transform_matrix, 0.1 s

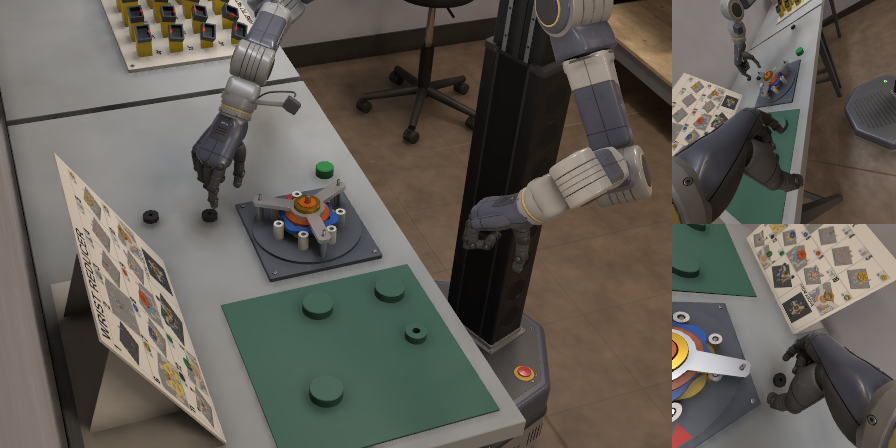R 569 -107 65, 0 -1 -100, 94 34 0, 37, tips 15 11 124, 15 82 126, 6 44 74, -10 41 65, -21 40 59. L 375 355 133, 0 0 -100, -26 97 0, 50, tips 15 -2 125, 15 -90 125, 6 -44 74, -10 -41 66, -21 -39 60. Base. Camera 1349 1069 1125, -52 -58 -63, -77 64 4
right matrix: -0.337 0.941 -0.003 0.569 0.941 0.337 -0.005 -0.107 -0.004 -0.004 -1.000 0.065; gripper: 0.037; thumb: 0.015 0.011 0.124; index: 0.015 0.082 0.126; middle: 0.006 0.044 0.074; ring: -0.010 0.041 0.065; little: -0.021 0.040 0.059
left matrix: -0.965 -0.261 0.004 0.375 -0.261 0.965 -0.001 0.355 -0.003 -0.002 -1.000 0.133; gripper: 0.050; thumb: 0.015 -0.002 0.125; index: 0.015 -0.090 0.125; middle: 0.006 -0.044 0.074; ring: -0.010 -0.041 0.066; little: -0.021 -0.039 0.060
base: 0.000 0.000 0.000

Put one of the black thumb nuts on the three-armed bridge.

right matrix: -0.386 0.922 0.003 0.590 0.922 0.386 -0.002 -0.128 -0.003 0.002 -1.000 0.048; thumb: 0.015 0.010 0.124; ring: -0.010 0.040 0.066; little: -0.021 0.039 0.060
left matrix: -0.965 -0.261 0.004 0.375 -0.261 0.965 -0.002 0.356 -0.003 -0.003 -1.000 0.133; middle: 0.007 -0.044 0.074; little: -0.022 -0.039 0.059
